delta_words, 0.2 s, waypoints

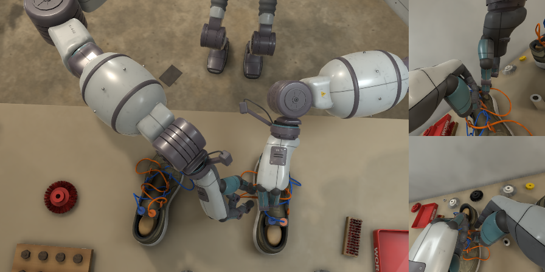R 94 888 96, 73 67 12, -20 38 -90, 3, tips 21 41 153, 24 75 155, 8 54 93. L 136 890 90, 1 87 -49, 17 48 86, 0, tips 24 -48 133, 28 -64 136, 9 -56 78. Base. Camera 1023, -1 96 27, 100 1 0

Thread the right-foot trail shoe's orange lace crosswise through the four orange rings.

R right 5 down 2 tipaway 0 open 1t500500500i500501500m500500500 L right 0t502491496i502508495m500500500
